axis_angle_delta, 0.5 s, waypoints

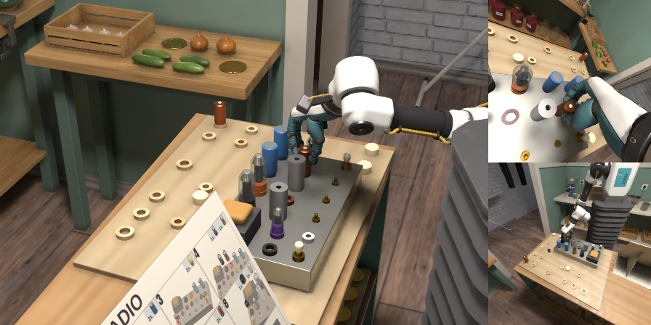R 335 -377 113, 2 1 -100, 56 -83 0, 22, tips 14 27 124, 25 64 126, 6 64 126, -10 43 56, -22 41 51. Base. Camera 483 873 882, -2 -85 -53, -100 2 0

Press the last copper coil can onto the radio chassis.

position: 0.0 0.0 0.1; rotation: 0.99 0.01 -0.11 0.1; gripper: 3.4; thumb: 0.0 -0.5 0.0; index: -0.1 0.7 0.0; middle: 0.0 0.8 0.0; ring: 0.0 -0.2 0.7; little: 0.0 -0.2 0.6
base: 0.0 0.0 0.0
